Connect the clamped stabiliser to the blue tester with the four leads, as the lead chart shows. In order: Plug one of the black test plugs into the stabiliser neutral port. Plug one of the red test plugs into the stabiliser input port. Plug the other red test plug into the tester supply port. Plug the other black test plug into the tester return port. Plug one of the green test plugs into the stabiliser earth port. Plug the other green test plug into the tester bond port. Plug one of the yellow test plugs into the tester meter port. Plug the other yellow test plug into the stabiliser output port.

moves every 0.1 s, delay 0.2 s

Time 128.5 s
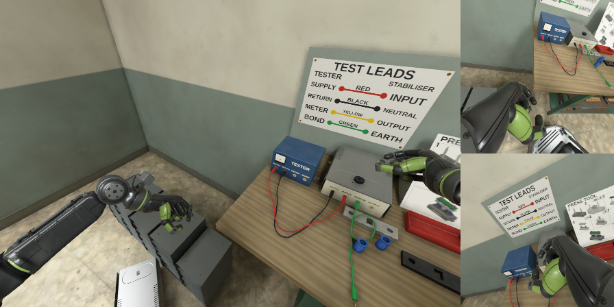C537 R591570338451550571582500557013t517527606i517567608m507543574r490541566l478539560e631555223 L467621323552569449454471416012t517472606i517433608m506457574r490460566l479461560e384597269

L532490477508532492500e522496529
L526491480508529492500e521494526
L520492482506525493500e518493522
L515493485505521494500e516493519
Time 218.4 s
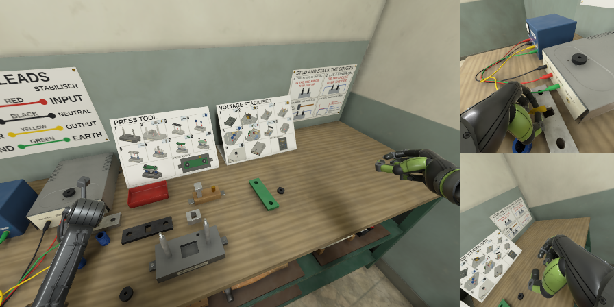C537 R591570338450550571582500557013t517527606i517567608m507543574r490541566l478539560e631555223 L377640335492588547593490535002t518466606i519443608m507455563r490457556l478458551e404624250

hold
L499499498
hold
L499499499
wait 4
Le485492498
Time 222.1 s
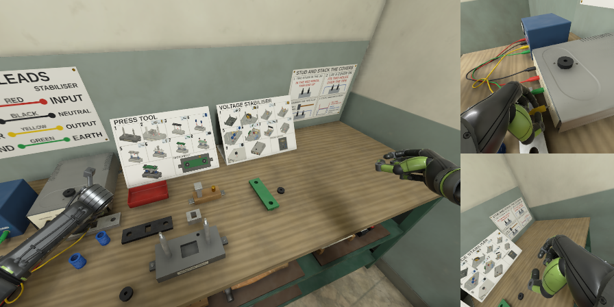C537 R591570338451550571582500557013t517527606i517567608m507543574r490541566l478539560e631555223 L373642347489587547591490541002t517466606i518443608m507455563r490457556l478458551e381598262

Lt502493496i502508495
Lt502492496i502509495
Lt502490495i502510494
Lt503483491i503517489m500500501r500500501
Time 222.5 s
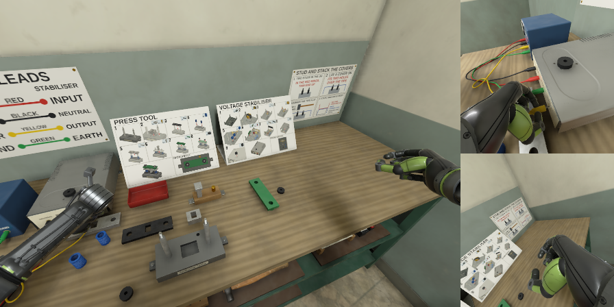C537 R591570338450550571582500557013t517527606i517567608m507543574r490541566l478539560e631555223 L373642347489587547591490541001t518466606i519443608m507455563r490457556l478458551e381598262

Lt503478486i502522483
L500498503t503477485i502523483
L499499503t504476485r499500500
L498498505t504477485i505523483m500500499
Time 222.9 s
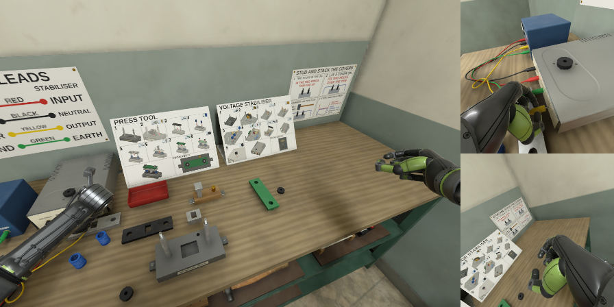C537 R591570338451550571582500557013t517527606i517567608m507543574r490541566l478539560e631555223 L373642348489587547591490541001t517465605i519443608m507455563r490457556l478458551e381598262

L498499506
L499499507
L498498508
L498498508
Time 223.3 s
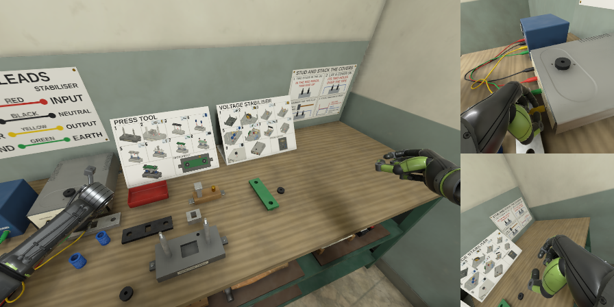C537 R591570338450550571582500557013t517527606i517567608m507543574r490541566l478539560e631555223 L373642349489588547591490541000t515464605i518443608m507455563r489457556l478458551e382599264

hold
L498498507
L498498508
hold
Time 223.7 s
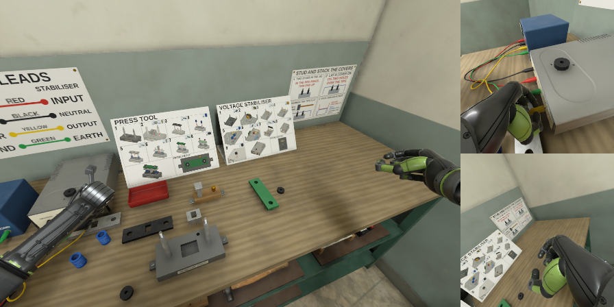C537 R591570338450549571582500557013t517527606i517567608m507543574r490541566l478539560e631555224 L372642350489587547591490541000t515464605i518443608m507455563r489457556l478458551e382599265

hold
L500498502
L500499500
L501499498500500500500
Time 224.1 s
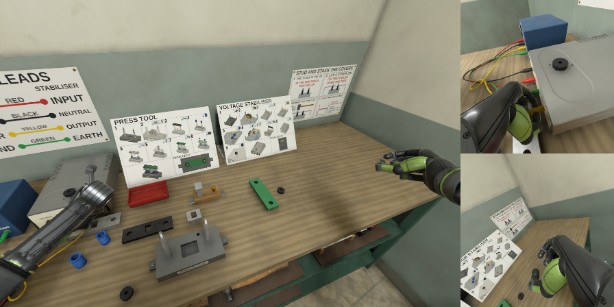C537 R591570338451550571582500557013t517527606i517567608m507543574r490541566l478539560e631555224 L372642351489587547591490541000t515464605i518443608m507455563r489457556l478458551e383599265

L502499496
hold
hold
hold
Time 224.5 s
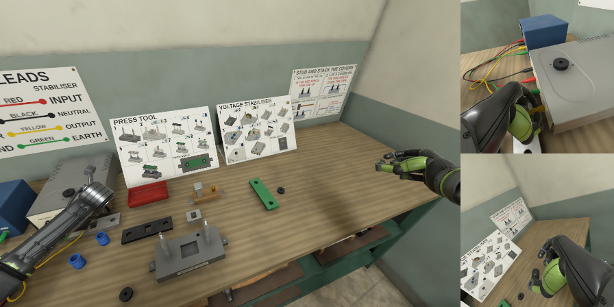C537 R591570338451550571582500557013t517527606i517567608m507543574r490541566l478539560e631555223 L372642349489587547591490541000t516464606i518443608m507455563r489457556l478458551e382599263

Lt503487493i503513492
Lt499500500i500501500
Lt500502500i500498500
Lt500504500i500496500
Lt500509501i499490499m500501503r500501502l500501501
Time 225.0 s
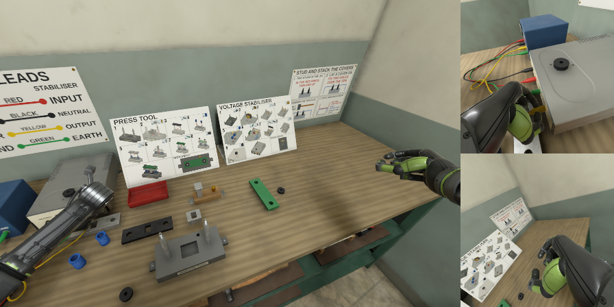C537 R591570338451550571582500557013t517527606i517567608m507543574r490541566l478539560e631555222 L372642349489587547591490541002t516465606i518443609m507455563r489457556l478458551e382599263

Li499490499m500501507r500500504l500500503
Lt501503500i499491499m500502507r500501504l500501503
Li499493499m499500506l501502506
Li499494500m499500505r501503504
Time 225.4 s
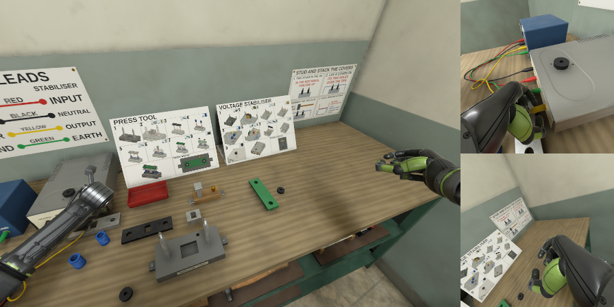C537 R591570338450550571582500557013t517527606i517567608m507543574r490541566l478539560e631555223 L373642349489587547591490541014t516474607i518435607m507456568r490458559l478459553e382599263

L497500498r501502504l500500503
Li499496502m500500502l500500502
L497499497r500500502
L498495495i499497502l501501501
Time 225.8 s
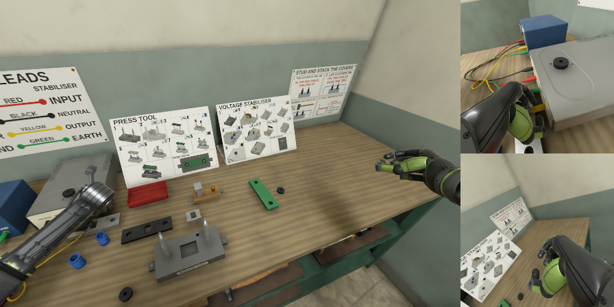C537 R591570338450550571582501557013t517527606i517567608m507543574r490541566l478539560e630555223 L373642349489587547591490540014t517473607i518432606m506457573r490460564l478460558e382599263

L499490492r500500501
L500482488501500500500e490489493
L501474483501501501500i500501501e486484489
L499466478502502502500i500503500e481478482
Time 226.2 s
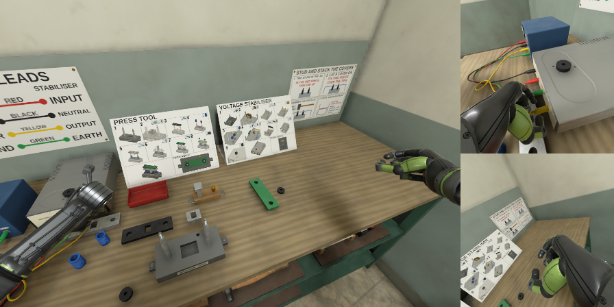C537 R591570338450550571582500557013t517527606i517567608m507543574r490541566l478539560e631555223 L373639347488587547591490541015t517473607i517430608m506457574r491460565l479461559e381598262

L494460475505503503500i501504499
L490462477506504504500
L489471482505504503500
L489478486504504503500
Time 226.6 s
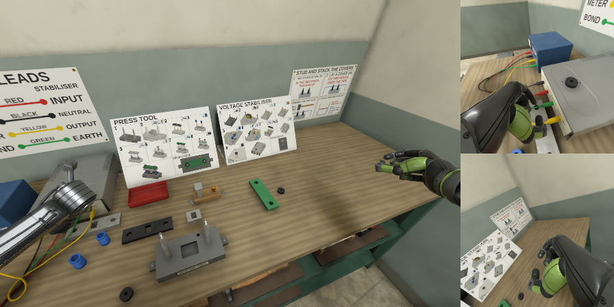C537 R591570338450550571582500557013t517527606i517567608m507543574r490541566l478539560e631555223 L371622337486583553593492536013t517473607i518433608m506457574r491460566l479461559e370585252

L491479489504504503500e488468482
L492479489504504503500e494487479
L490476487505505503500e502516471
L486473484506505504500e508533465
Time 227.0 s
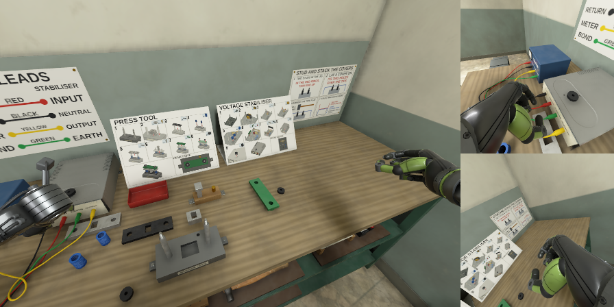C537 R591570338450550571582500557013t517527606i517567608m507543574r490541566l478539560e631555223 L368614333486580559595494530013t517473607i518433608m506457574r491460566l479461559e366573246

L483470482507505505500e511531465
L482469481508505505500e512525467
L483469482508505504500e512521469
L487475486506504504500
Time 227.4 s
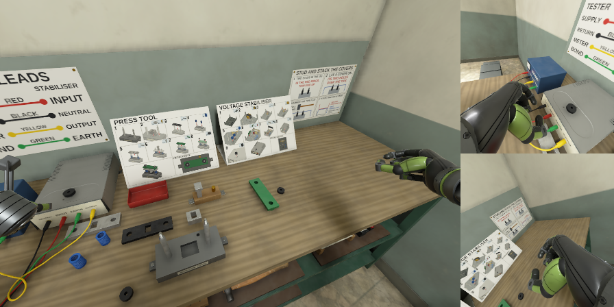C537 R591570338450550571582500557013t517527606i517567608m507543574r490541566l478539560e631555223 L362602327488573567598497522013t517473607i518433608m506457574r491460566l479461559e368583232

L492483491504503503500
L496491495
hold
hold
